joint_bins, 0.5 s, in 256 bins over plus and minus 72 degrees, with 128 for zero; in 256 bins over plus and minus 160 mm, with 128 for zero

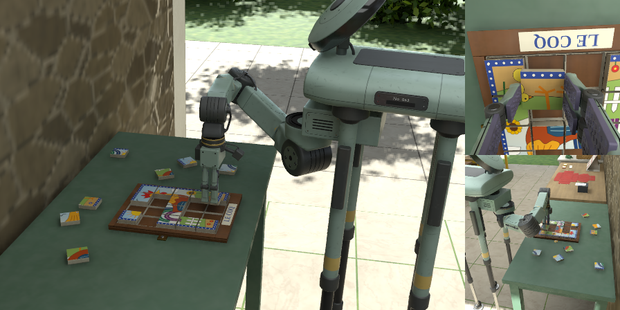R joints 41 105 -64 140 -60 95 -83, 453 153 902, 0 -1 -100, -11 99 -1, 49. Torso joints 574. Base. Camera -66 1531 1676, 29 -87 -41, -94 -33 2

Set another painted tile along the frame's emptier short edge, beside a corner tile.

126 128 128 130 128 127 129 84 128 128 128 128
